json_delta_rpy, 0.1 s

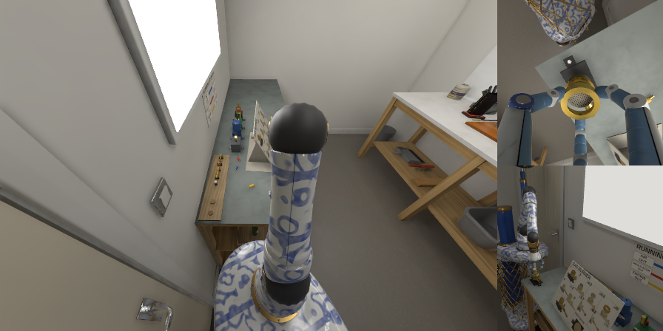R 344 -206 99, 1 0 -100, 99 16 1, 51, tips 0 -33 146, 29 17 146, -29 17 146. Base. Camera 14 117 759, 64 -29 -71, -42 -91 0

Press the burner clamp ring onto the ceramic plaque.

{"arm": {"position": {"x": -0.1, "y": -0.3, "z": -4.2}, "grip": 0.26}}
